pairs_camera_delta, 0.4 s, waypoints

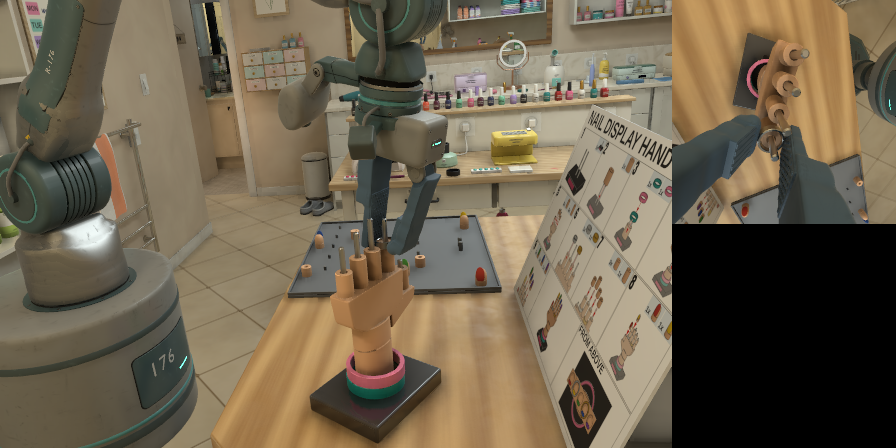R 47 13 621, -5 89 44, -75 -33 57, 23. Camera 1291, -10 -94 -33

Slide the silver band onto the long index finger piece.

position x=+1 y=+20 z=+8 rotation rx=-2.9 ry=+1.4 rz=-3.1 grip=-2
